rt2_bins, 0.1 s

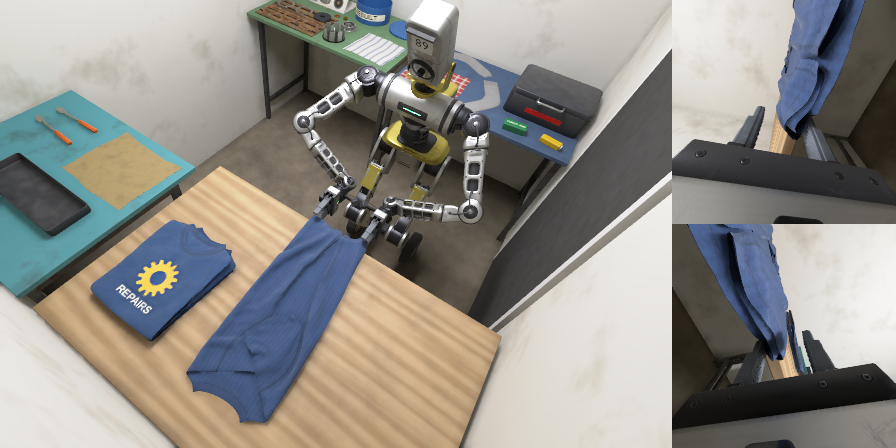R 536 -109 794, 100 0 0, 0 0 100, 51. L 526 88 793, 100 0 0, 0 0 -100, 53. Base. Camera 1217 326 1841, -53 -28 -80, -55 83 8

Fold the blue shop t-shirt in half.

0 128 128 129 128 128 128 143 127 128 129 128 128 128 139 128 128 128
